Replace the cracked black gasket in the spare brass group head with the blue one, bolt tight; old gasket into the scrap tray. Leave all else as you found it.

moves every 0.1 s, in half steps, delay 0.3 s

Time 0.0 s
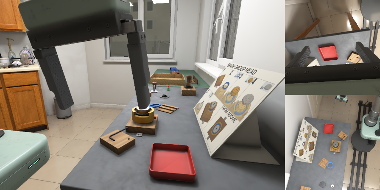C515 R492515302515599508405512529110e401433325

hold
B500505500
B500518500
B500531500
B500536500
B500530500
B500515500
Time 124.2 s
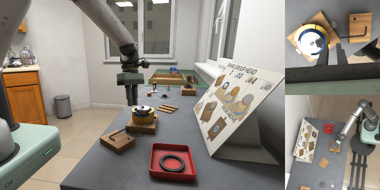C515 R494551401508597476443485419018e444447353

R477528483465412531500
R483538483464416534500
R488544491467426533500
R496544498473442527500
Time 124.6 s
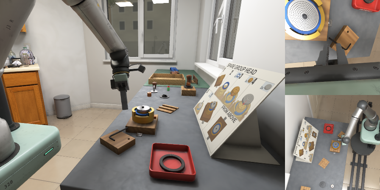C515 R488555396513591460513458410018e446448354

R500528500483468515500
hold
hold
R500500500500500500500
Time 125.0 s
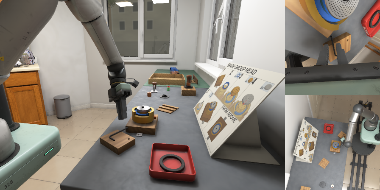C515 R486564395517584448563450440018e455455359

hold
R500502498
R505514488502498500500
R507528480502496498500
R507530480
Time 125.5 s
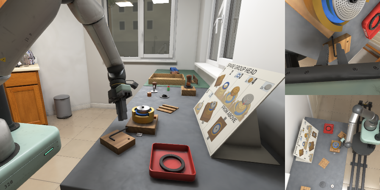C515 R486564395517583447564450442018e456457360

R505524484502498500500
R505516488
R502512492e510508494
R502510496
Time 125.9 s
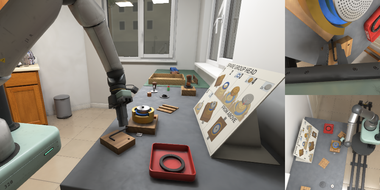C515 R487570391519583448565450443018e457458359

R502506496
R500504498
hold
R500500500
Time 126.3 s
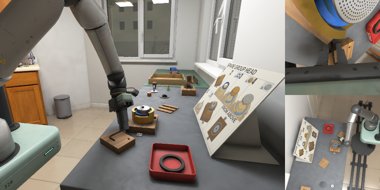C515 R488572389519584449565450443018e459459358

R500498500500500500482
hold
hold
hold
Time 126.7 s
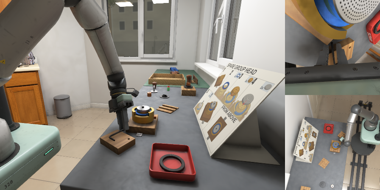C515 R488572389519584449565450443018e459459358

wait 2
R500482500
R500460500
R502440500508502508500
R506426502517504519500
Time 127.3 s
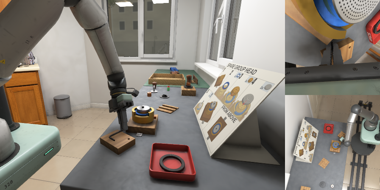C515 R488572389519584449565450443004e459459358

R515416513531508531500e475474429
R525414529540508542500e501496424
R540428542548510550500
R550444554554510554500
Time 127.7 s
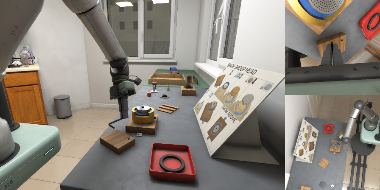C515 R488557390510590457568463437004e452452351

R558462559558510555500
R561474561562512555500
R563484561562514555500
R565492561562514555500e591640484
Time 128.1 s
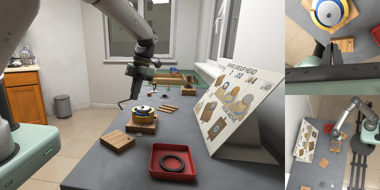C515 R498542400473596494568515428004e458457337

R563498561556512548500e578642503
R560508557548510540500
R540522544533508527500
R523536525519506515500
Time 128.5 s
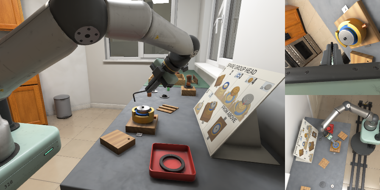C515 R512538413440570539544569443004e478482330

R507534512510502506500
R502528504
R500516500
hold
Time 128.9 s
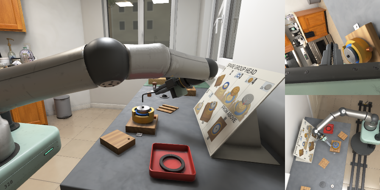C515 R520543420432548556529587459004e487503334

hold
hold
R500504502
R500508504
hold
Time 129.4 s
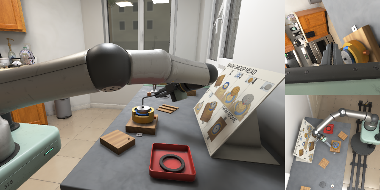C515 R520546420432548555528587460004e488506335

R500502500
hold
hold
R500504500
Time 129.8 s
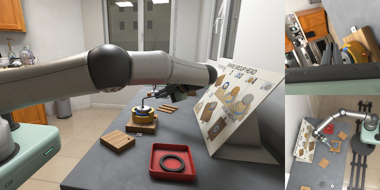C515 R520547421432548555528587459004e488507335

R502508500500502500500
R504506498500506500500
R506506494500512500500
R504504492500514498500
R502504492500514498500
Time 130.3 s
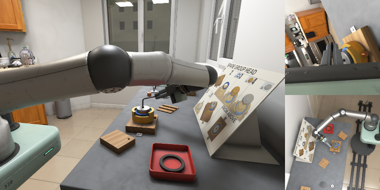C515 R521547421432547556527587459004e488507335

R504504492500512498500
R506504492500512496500
R506504492500514496500
R504506492500514498500
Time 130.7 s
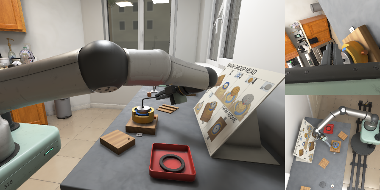C515 R521548419438547563522587456004e487505329

hold
R502504498
R500504500498500496500
hold
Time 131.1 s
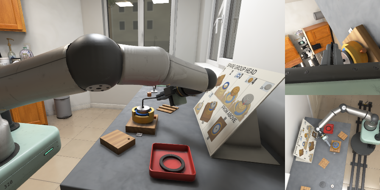C515 R522548417444547569517587455004e485503323

hold
R500502500
R500502502500498496500
R500502508500492496500
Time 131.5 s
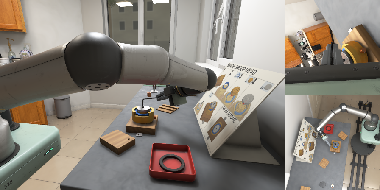C515 R522548417445547569517587454004e485502322

R497502512500486498500
R495502512500484498500
R493502512500486498500
R493502514502486498500
R495502514502484500500
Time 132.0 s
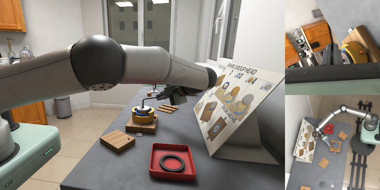C515 R522548418441548565521587455004e486503326

R495502514500484500500
R495502512502486498500
R498502508
R500502506
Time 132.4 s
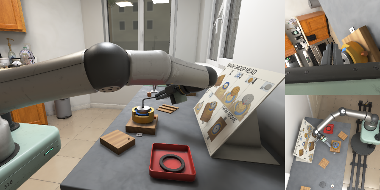C515 R521548420435548558525587457004e488506334

hold
hold
R502500504
R502498502
